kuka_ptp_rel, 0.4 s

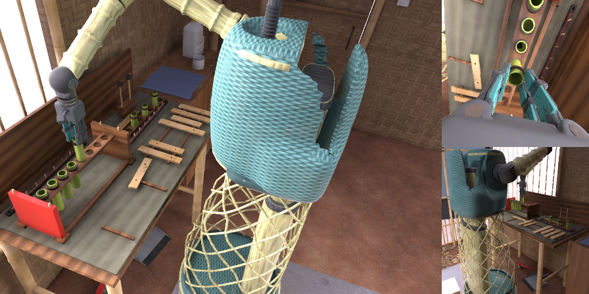R joints 115 0 55 96 116 56 -7, 653 197 269, -1 -1 -100, 100 -5 -1, 29. Torso joints 827. Base. Camera -58 1007 1084, 16 -75 -64, -95 -28 10

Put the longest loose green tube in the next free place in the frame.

PTP_REL {A1 -1.90, A2 -1.12, A3 -1.64, A4 -0.94, A5 -1.53, A6 -1.70, A7 0.60}
GRIP(23.1)
SET_torso({t1 -0.8})
